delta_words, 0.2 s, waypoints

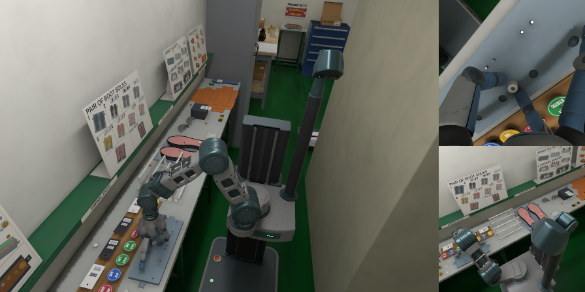R -216 973 705, 0 100 0, -98 0 18, 26, tips 0 -22 157, 122 0 139, 0 22 157, -122 0 140. Base. Camera 1855, 3 56 83, 100 -5 0

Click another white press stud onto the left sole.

R up 4 open 1t500500500i501500499m500500500r499500498 B500500500
